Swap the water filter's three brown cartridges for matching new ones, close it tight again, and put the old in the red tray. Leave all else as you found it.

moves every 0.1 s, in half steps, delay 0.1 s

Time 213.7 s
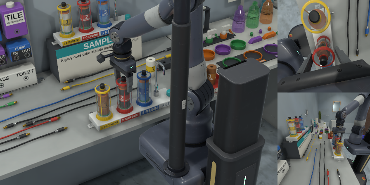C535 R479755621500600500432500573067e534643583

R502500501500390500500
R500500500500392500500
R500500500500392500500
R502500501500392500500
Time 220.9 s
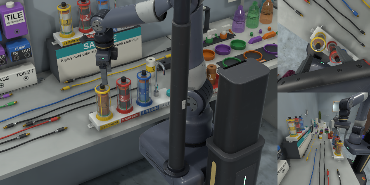C535 R462739612500600500511500599074e534643581

R486500492
hold
hold
R501514498
R502532497
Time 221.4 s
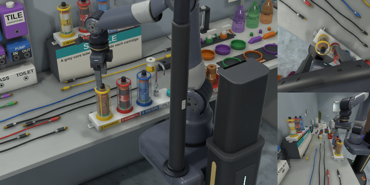C535 R459739610500600500514500599074e531643582

R502552497
R502566497
R501556498
R502536501
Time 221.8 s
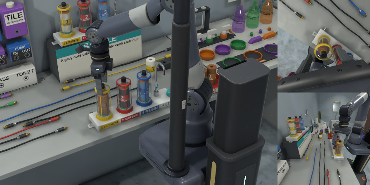C535 R459750609500600500514500599074e526644584

R502516501
hold
hold
R503500499502502501460
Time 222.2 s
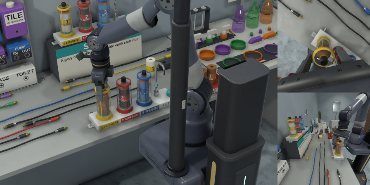C535 R459755609500600500514500599074e523645585

R503500499500502500460
R502498501500500500460
R502498501500498500460
R500498500500500500490
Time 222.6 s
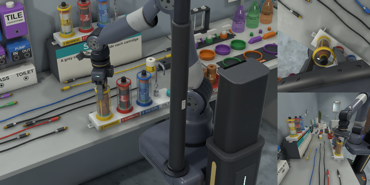C535 R459755609500600500515500599057e523645585

R500498500500500500490
R500498500500500500490
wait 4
R500498500500470500500
R500498500500438500500
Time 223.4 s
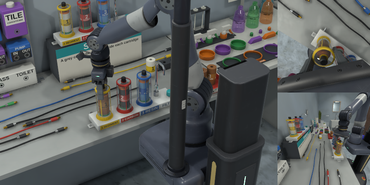C535 R459755609500600500512500599056e523645585

R500498500500410500500
R500498500500390500500
R500498500500382500500
R500498500500382500500
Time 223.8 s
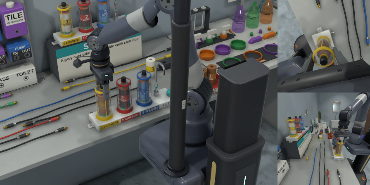C535 R459755609500600500444500583056e523645585

R500498500500384500500
R500498500500382500500
R500498500500382500500
R500498500500382500500
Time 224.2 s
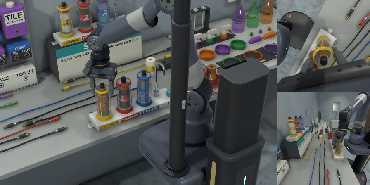C535 R459755609500600500400500510056e523645585

R500498500500382500500
R500498500500382500500
R500498500500382500500
R500498500500384500500
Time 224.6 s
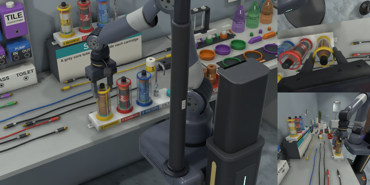C535 R459755609500600500429500429056e523645585

R500498500500382500500
R500498500500382500500
R500498500500382500500
R500498500500382500500
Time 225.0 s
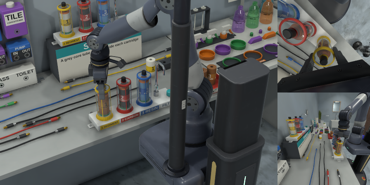C535 R459755609500600500510500400056e523645585

R500498500500382500500
R500498500500384500500
R500498500500382500500
R500498500500382500500
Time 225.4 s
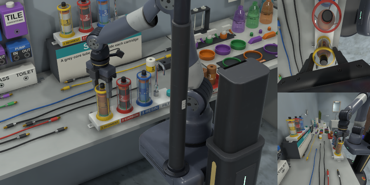C535 R459755609500600500583500445056e523645585

R500498500500382500500
R500498500500384500500
R500498500500384500500
R500498500500386500500
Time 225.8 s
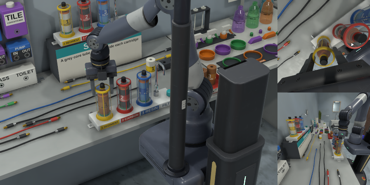C535 R459755609500600500595500530056e523645585

R500498500500404500500
R500498500500426500510
R500498500500458500500
R500500500500484500500
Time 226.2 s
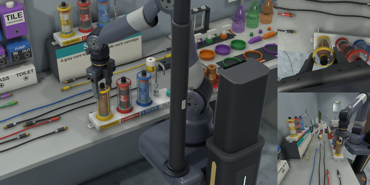C535 R459754609500600500558500581063e523645585

R502500501
R503500499500504500500
R503498499500530500500
R502498501500560500500
